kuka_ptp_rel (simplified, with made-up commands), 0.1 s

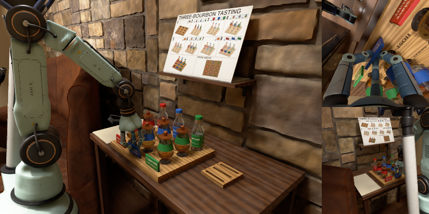R joints 13 -14 138 7 37 -18, 285 -59 66, 15 0 -99, 99 -1 15, 3, tips 0 -15 146, 6 4 146, -5 4 146. Torso joints 157. Base. Camera -148 -772 486, 60 75 -29, 78 -63 -1

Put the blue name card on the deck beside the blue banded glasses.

PTP_REL {A1 -0.22, A2 0.60, A3 -0.46, A4 -0.61, A5 0.48, A6 0.66}
GRIP(0.0)
